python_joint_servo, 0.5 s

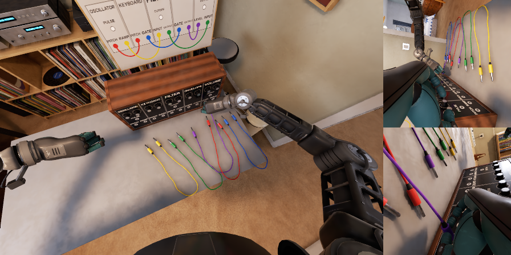R joints 50 49 -66 97 -87 43 91, 571 -121 909, 57 17 -80, -29 96 0, 3, tips 18 34 106, 18 58 108, 6 45 63, -10 43 55. L joints 85 112 -89 136 128 -45 -107, 381 329 1078, 65 -10 -75, 14 99 -1, 14, tips 17 -27 107, 17 -67 108, 6 -43 75, -10 -40 66. Torso joints 458. Base. Head -5 68. Camera 217 -5 1516, 37 -3 -93, -8 -100 0
right.servo_j([0.880, 0.847, -1.144, 1.693, -1.524, 0.748, 1.581])
right.gripper.move(0.003)
right.move_thumb(0.018, 0.034, 0.106)
right.move_index(0.018, 0.058, 0.108)
right.move_middle(0.006, 0.045, 0.063)
right.move_ring(-0.010, 0.043, 0.055)
left.servo_j([1.476, 1.960, -1.552, 2.367, 2.231, -0.779, -1.869])
left.gripper.move(0.014)
left.move_thumb(0.017, -0.027, 0.107)
left.move_index(0.017, -0.067, 0.108)
left.move_middle(0.006, -0.043, 0.075)
left.move_ring(-0.010, -0.040, 0.066)
torso.move(0.458)
base.move(0.000, 0.000, 0.000)
head.move(-0.082, 1.188)

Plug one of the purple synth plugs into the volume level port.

right.servo_j([0.898, 0.809, -1.140, 1.641, -1.515, 0.765, 1.562])
right.gripper.move(0.000)
right.move_thumb(0.017, 0.037, 0.105)
right.move_index(0.019, 0.053, 0.105)
right.move_middle(0.006, 0.044, 0.063)
right.move_ring(-0.010, 0.042, 0.056)
left.servo_j([1.476, 1.958, -1.551, 2.365, 2.231, -0.779, -1.869])
left.move_thumb(0.017, -0.026, 0.107)
left.move_index(0.018, -0.067, 0.108)
left.move_middle(0.006, -0.043, 0.074)
